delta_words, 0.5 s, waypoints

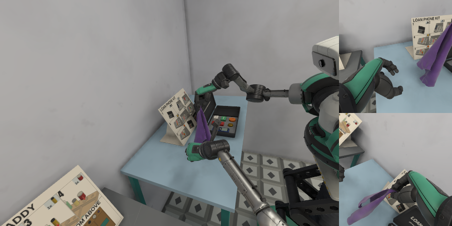R 114 354 743, -18 98 9, -94 -20 27, 0, tips 15 39 125, 24 50 125, 6 50 127, -10 43 56, -22 42 51. L 68 503 562, 25 82 51, 90 -1 -44, 41, tips 15 -19 124, 24 -75 125, 6 -75 125, -10 -40 66, -21 -39 60. Base. Camera 669, -6 44 90, 99 15 0

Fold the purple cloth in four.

R left 1 up 1 away 1 tipnear 2 cw 10 tipleft 1t501517494i498494497m499492496r500500500l500500500 L right 4 up 3 away 5 tipaway 4 ccw 7 tipright 1 close 1t500499500i500500500m500500500r500500500l500500500 B500500500
